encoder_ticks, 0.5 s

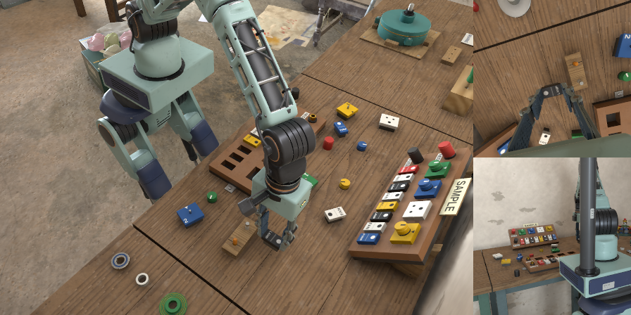R joints 20 46 -2 79 1 54 -112, 585 -213 73, 1 -1 -100, -100 0 -1, 45. Torso joints 346. Base. Camera 770 -602 777, -41 54 -74, 79 61 2
2273,2574,2026,2944,2065,2664,774,45,346,0,0,2048

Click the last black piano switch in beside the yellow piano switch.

2201,2372,2029,3294,2059,2526,845,34,346,0,0,2048
